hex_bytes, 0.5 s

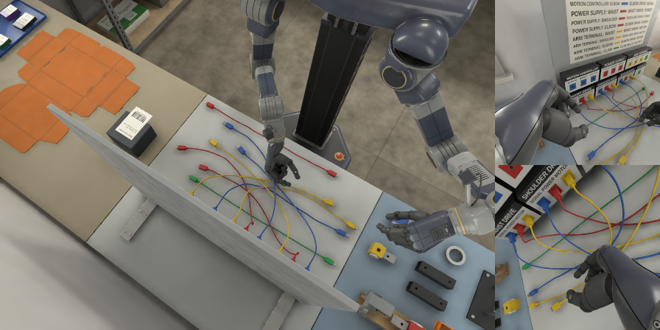R 115 966 347, 71 40 -58, -67 63 -39, 12, tips 15 28 124, 15 66 125, 6 43 74, -10 40 66, -21 39 60. L 318 786 171, -50 79 35, 73 17 66, 12, tips 14 -28 124, 15 -66 126, 6 -43 74, -10 -40 66, -22 -39 60. Base. Camera 1056, -2 92 38, 100 3 0

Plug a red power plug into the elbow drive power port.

8527948388378127D7E0D800800800800800800800800800800800800800800800800800800800800800E15800800800800800800800800800800800800800800800800800800
